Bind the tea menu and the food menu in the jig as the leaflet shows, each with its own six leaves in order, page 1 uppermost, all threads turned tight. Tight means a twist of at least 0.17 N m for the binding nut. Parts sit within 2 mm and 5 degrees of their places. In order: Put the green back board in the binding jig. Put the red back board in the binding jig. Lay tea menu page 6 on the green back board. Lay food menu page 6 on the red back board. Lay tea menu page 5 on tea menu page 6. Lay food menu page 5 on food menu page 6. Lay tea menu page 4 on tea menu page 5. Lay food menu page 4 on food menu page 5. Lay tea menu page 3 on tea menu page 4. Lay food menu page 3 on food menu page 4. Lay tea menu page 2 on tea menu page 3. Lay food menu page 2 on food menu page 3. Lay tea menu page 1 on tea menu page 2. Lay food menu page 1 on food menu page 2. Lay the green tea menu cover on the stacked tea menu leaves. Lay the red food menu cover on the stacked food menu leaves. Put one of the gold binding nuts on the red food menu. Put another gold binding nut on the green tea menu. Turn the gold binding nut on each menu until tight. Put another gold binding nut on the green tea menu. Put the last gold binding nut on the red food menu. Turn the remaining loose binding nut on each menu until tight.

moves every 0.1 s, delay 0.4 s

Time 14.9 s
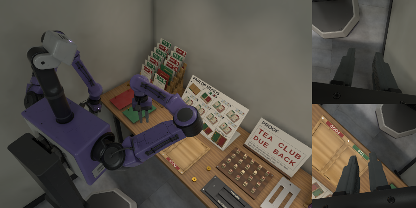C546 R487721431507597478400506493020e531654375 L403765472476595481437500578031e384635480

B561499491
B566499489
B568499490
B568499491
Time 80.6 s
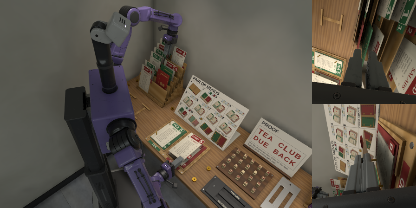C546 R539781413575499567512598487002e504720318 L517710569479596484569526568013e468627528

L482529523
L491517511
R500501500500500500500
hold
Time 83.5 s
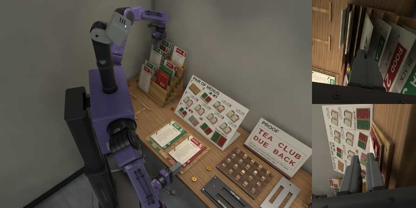C546 R535785405575500566512598487013e501720316 L504713593485598487573520565002e459633540

R490446559509484483500 L506460479496502503500
R490447560509484483500 L505485459490503508500
R490448559509485484500 L505505443485503512500
R490448559509487485500 L505517432482502515500
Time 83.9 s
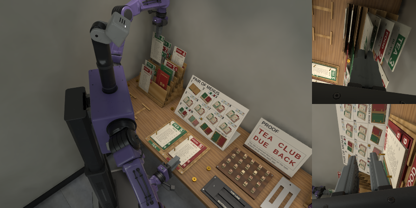C546 R533771410570492571519598492022e502714313 L506690595490599491574514566002e458629536

R490447559509488485500 L507522428480501515500
R490448558509489485500 L509522426479500514500
R490448558509489486500e524513536 L511521426479499513500
R490448558509490486500 L514521426479497511500
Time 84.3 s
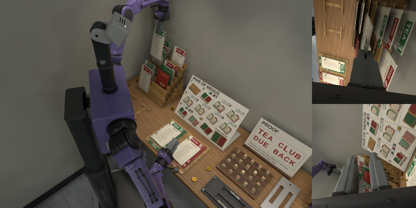C546 R530754429554474580537593506022e508717319 L508681585484597484574523563002e459627532

R491451555508491487500 L517520427479496510500
R494464539505494490500 L521519427478494507500
R496480522 L525518428478493504500e516506498
R499493508501499498500 L529517429478491502500e515507500
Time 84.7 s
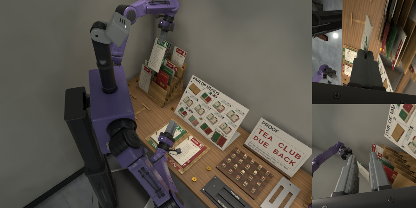C546 R527737448538458582550584520022e516721329 L510688562469588464569547555002e464625528

L531516429478491500500e515509501
R500500499 L533515430477490499500e515511504
L533514435478490497500
L525510453484492498500
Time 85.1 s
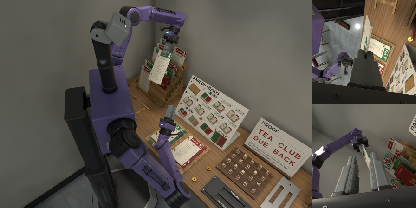C546 R525724462526448581558576530022e522724339 L516694539464574443562564545002e469627527

hold
L505502490496498499500
hold
hold
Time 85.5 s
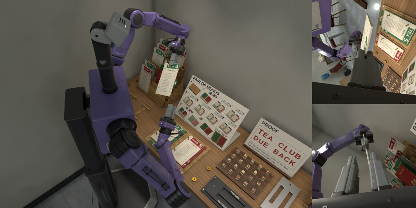C546 R524724462526447581558576531022e522724340 L527699516471558424558574534002e474630527

hold
R503495508
R505490516
R507485523
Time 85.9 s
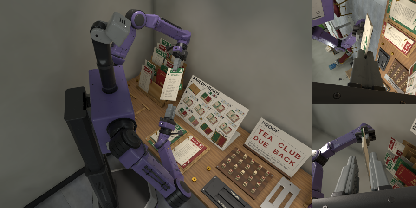C546 R524724462526448581558576531022e522724340 L530700510475552419558576531002e476631528

R507484525
R505489518
R503494510
hold
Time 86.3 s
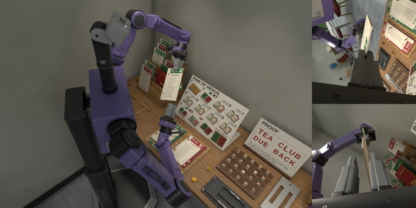C546 R525723464526448581558576531022e523724341 L530700510475552419558576530002e476631528

R500499500500500500478
hold
hold
hold
